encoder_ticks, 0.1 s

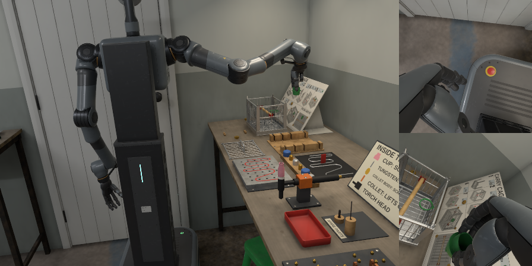R joints -40 56 63 80 85 -77 -43, 182 -787 1083, -3 -4 -100, 99 -15 -2, 28, tips 17 21 124, 25 66 125, 6 67 125, -14 43 56. L joints -30 8 -16 63 26 -35 40, 70 200 540, -40 -65 -65, -47 -47 75, 96, tips 17 13 122, 29 -106 123, 6 -107 125, -18 -107 121. Torso joints 779. Base. Camera -1501 -318 1440, 95 3 -32, 1 -100 -7
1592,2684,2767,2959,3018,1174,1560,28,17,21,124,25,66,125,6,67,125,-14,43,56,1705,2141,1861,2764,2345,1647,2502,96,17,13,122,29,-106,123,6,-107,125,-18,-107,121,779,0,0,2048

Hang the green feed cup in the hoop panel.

1617,2697,2747,2961,3052,1142,1490,14,17,30,122,25,62,124,6,61,123,-13,43,56,1705,2141,1861,2765,2345,1647,2502,96,17,13,122,29,-106,123,6,-107,125,-18,-107,121,779,0,0,2048
